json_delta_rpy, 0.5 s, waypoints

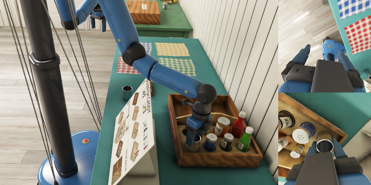R 245 -669 100, -1 1 -100, -99 -12 1, 52. L 369 400 207, 0 0 -100, 30 -95 0, 94. Base. Camera -358 -1095 799, 49 66 -57, 82 -57 4

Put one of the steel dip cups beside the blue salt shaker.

{"right": {"position": {"x": 0.2, "y": 0.1, "z": -12.6}, "rotation": {"roll": -0.1, "pitch": 0.0, "yaw": 0.0}, "grip": 0.45}}
